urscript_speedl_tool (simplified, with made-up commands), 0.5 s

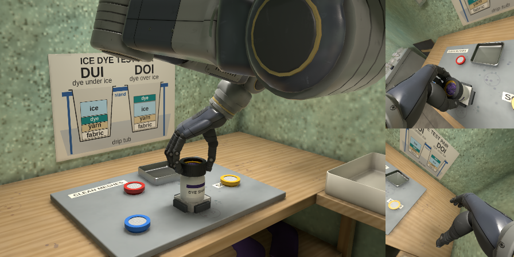R 274 85 986, 0 100 0, -64 0 77, 96, tips 15 -12 123, 21 106 124, 4 106 125, -13 107 122, -28 104 102. L 7 285 763, 0 100 1, 100 0 -3, 52, tips 15 -14 125, 21 -81 126, 4 -80 126, -12 -74 122, -28 -76 109. Base. Camera 398, 1 26 97, 100 -2 0

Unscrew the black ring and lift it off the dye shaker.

right: speedl(in_tool([0.000, 0.000, 0.000, 0.00, 0.00, 0.00]), a=5)
right: rq_move(0)
right: set_thumb([0.000, 0.000, 0.000])
right: set_index([0.000, 0.000, 0.000])
right: set_middle([0.000, 0.000, 0.000])
right: set_ring([0.000, 0.000, 0.000])
right: set_little([0.000, 0.000, 0.000])
left: speedl(in_tool([0.001, 0.001, -0.002, 0.00, 0.00, -1.71]), a=5)
left: rq_move(158)
left: set_thumb([0.000, 0.000, 0.000])
left: set_index([0.000, 0.000, 0.000])
left: set_middle([0.000, 0.000, 0.000])
left: set_ring([0.000, 0.000, 0.000])
left: set_little([0.000, 0.000, 0.000])
set_base([0.000, 0.000, 0.000])
